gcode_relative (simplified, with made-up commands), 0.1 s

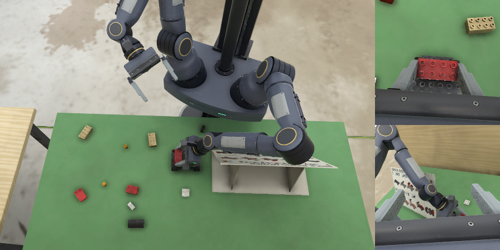R 317 -151 438, 48 81 -34, 79 -56 -25, 110. L 392 -53 69, 21 -57 -80, -94 -34 0, 63. Base. Camera 769 94 1214, -42 -13 -90, -36 93 3

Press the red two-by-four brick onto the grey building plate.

T2 G91 G1 X0.0 Y0.0 Z-3.1 A0.0 B0.0 C0.0 S53.0
